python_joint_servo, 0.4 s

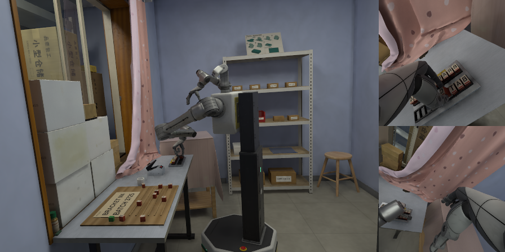R joints 87 90 -42 133 -84 93 -114, 407 -242 483, 0 0 -100, 100 0 0, 104, tips 9 -10 133, 25 112 135, 7 113 135, -11 113 131. L joints 65 17 -90 108 41 -96 125, 495 -85 53, -21 -6 -98, -93 -30 22, 7, tips 16 -34 134, 16 -68 135, 7 -49 68, -12 -47 60. Torso joints 732. Base. Camera -474 1725 598, 43 -89 -14, -90 -42 -7
right.servo_j([1.527, 1.573, -0.725, 2.318, -1.474, 1.620, -1.982])
right.gripper.move(0.104)
right.move_thumb(0.009, -0.010, 0.133)
right.move_index(0.025, 0.112, 0.135)
right.move_middle(0.007, 0.113, 0.135)
right.move_ring(-0.011, 0.113, 0.131)
left.servo_j([1.137, 0.295, -1.563, 1.890, 0.722, -1.676, 2.185])
left.gripper.move(0.007)
left.move_thumb(0.016, -0.034, 0.134)
left.move_index(0.016, -0.068, 0.135)
left.move_middle(0.007, -0.049, 0.068)
left.move_ring(-0.012, -0.047, 0.060)
torso.move(0.732)
base.move(0.000, 0.000, 0.000)

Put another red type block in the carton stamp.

right.servo_j([1.525, 1.576, -0.725, 2.318, -1.473, 1.618, -1.985])
left.servo_j([1.170, 0.237, -1.615, 1.847, 0.722, -1.746, 2.207])
left.gripper.move(0.000)
left.move_thumb(0.014, -0.053, 0.128)
left.move_index(0.019, -0.049, 0.128)
left.move_middle(0.007, -0.048, 0.068)
